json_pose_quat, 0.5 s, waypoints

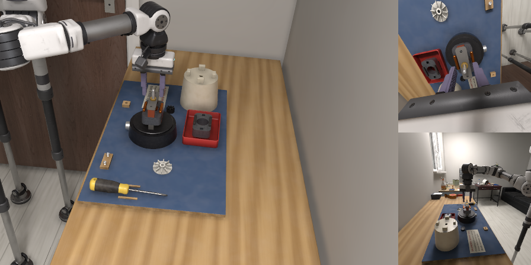R 653 15 169, 0 -1 -100, -95 -32 0, 38. Base. Camera 1122 -901 827, -26 75 -61, 92 38 8
{"arm": {"position": [0.653, 0.015, 0.169], "rotation": [0.002, 0.814, -0.581, 0.003], "gripper": 0.038}, "base": [0.000, 0.000, 0.000]}

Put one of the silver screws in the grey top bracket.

{"arm": {"position": [0.634, -0.035, 0.211], "gripper": 0.023}}
